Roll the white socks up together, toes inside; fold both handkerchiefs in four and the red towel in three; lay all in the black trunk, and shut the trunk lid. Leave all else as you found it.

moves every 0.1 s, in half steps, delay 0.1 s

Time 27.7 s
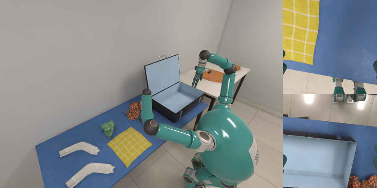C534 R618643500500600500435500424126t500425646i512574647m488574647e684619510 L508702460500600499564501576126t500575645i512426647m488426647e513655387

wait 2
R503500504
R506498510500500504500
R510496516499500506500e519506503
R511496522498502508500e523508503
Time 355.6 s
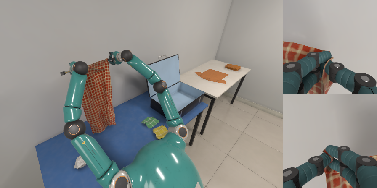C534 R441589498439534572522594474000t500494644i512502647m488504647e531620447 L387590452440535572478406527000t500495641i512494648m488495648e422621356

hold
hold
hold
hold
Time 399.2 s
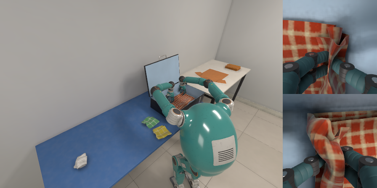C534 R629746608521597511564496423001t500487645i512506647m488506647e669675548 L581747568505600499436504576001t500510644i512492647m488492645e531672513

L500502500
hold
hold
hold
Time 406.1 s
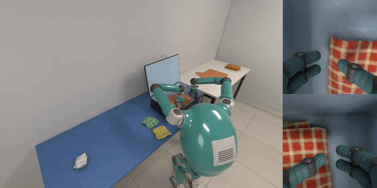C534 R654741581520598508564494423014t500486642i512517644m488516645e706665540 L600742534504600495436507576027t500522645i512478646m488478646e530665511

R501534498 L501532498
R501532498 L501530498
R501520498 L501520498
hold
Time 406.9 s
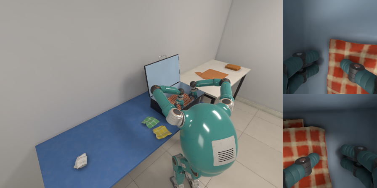C534 R655748580520597509563494423031t500476645i512524647m488523647e705669541 L600749534504600496436506576030t500524645i512476647m488476647e531669512

Rt500503501i500496500m500496500 Lt500498501i500504500m500505500
Rt500510501i500489500m500490500 Lt500490501i500511500m500511500
R504504497t500508498i500494498m500493498 L501508498t500493498i500507498m500507498
R505506496t500520491i500485494m500484494 Lt500500501i500503500m500503500
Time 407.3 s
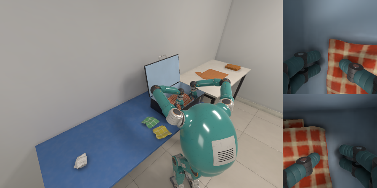C534 R655748580520598509563494423024t500478646i512520647m488520647e705669541 L600749534504600496436506576023t500520645i512480647m488481647e531669512

R505504496t500529484i500477490m500476489 L502506496t500500501i500502500m500502500
R504500497t500527485i500477490m500477490 Lt500488496i500511496m500511496
Rt500517491i500485494m500485494 L499504497t500500501i500503500m500503500
R501500498i500485494 L501502498t500497499i500504499m500504499
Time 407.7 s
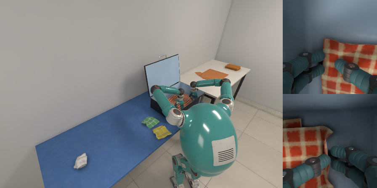C534 R656749579520598508563493423000t500493641i512509643m488509643e706669541 L600749534504600496436506576009t500513643i512487646m488487646e531669512

R502500496t500517491i500486494 Lt500490496i500508497m500509497
Rt500516492m500485494 L500500500t500483492i500514494m500515494
Rt500515493i500487495m500486495 Lt500487494m500511495
Rt500513494i500489496m500488495 Lt500511506i500491504m500491504
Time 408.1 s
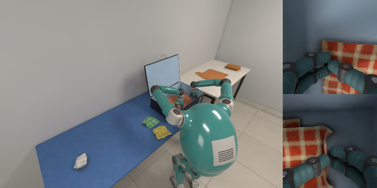C534 R656749579520598508563493423000t500492641i512509644m488509644e706669541 L601749534505600495436507576000t500504640i512496643m488496643e531669512

Rt500508497i500493498m500492497
Rt500502500i500497499m500497499
Rt500500501i500499500m500498500
Rt500499501m500499500 Lt500504501
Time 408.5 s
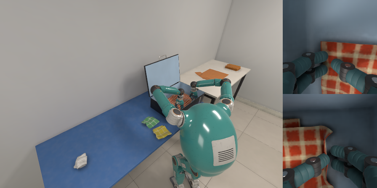C534 R656749579520598508563493423000t500492642i512509645m488509645e706669541 L601749534505600495436507576005t500511644i512488646m488489646e531669512

R500500500 L500500500t500504501
Lt500504501
Lt500504501
Lt500503501
Rt500501500
Rt500499501i500501501m500500501 Lt500502501
R499492502t500498501m500501501 L499494502
R499480502t500499501 L500482500t500503501i500499500m500498500
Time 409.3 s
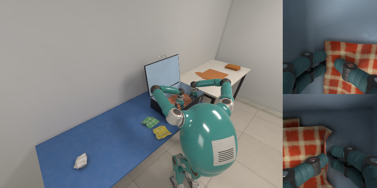C534 R656749579520598508563493423002t500490644i512509645m488509645e706669541 L601749534505600495436507576011t500515645i512487646m488487647e531668512

R499474502t500498500i500502500m500502500 L500476500t500509500i500490500m500490500
R499476502t500493501i500507501m500507501 L500478500i500489500m500489500
R501484503t500487501i500512501m500513501 L499484502
R498492504t500488501i500512501m500513501 L499492502i500496500
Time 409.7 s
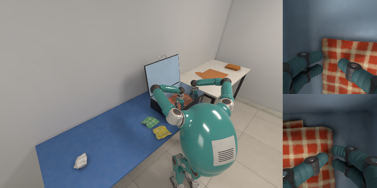C534 R656744579520598508563493423007t500487644i512512646m488511646e707667540 L600745534505600495436507576025t500523646i512480646m488480647e530667512

R498496504 L499496502
R496496503t500496500 L500496500
R496496503 L500496500
R496496503 L499496502
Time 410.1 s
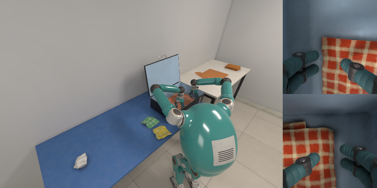C534 R655743580520598508563493423031t500475645i512523647m488524647e706667540 L600743534505600495436507576031t500525646i512476647m488476647e530666511

hold
hold
R500500500502500501500 L501502498502500501500
R500508500506498505500 L500510496506500505500
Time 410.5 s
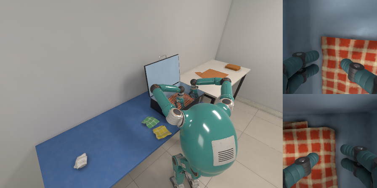C534 R655742580520598508563493423032t500475645i512524647m488524647e706667540 L600743534505600495436507576031t500525646i512476647m488476647e530666511

R500516500511496510500 L498518495511500510500
R503520499511498510500 L498522495511500510500
R501522498508498506500 L499524497508500506500
R500524500 L498524499
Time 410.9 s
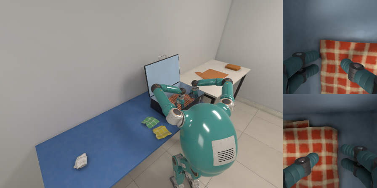C534 R655745580514598515565502424032t500475645i512524647m488524647e710668539 L600746533499600502436498576031t500525646i512476647m488476647e533665512

R499524502 L498524499
R500516500
L500510500
hold
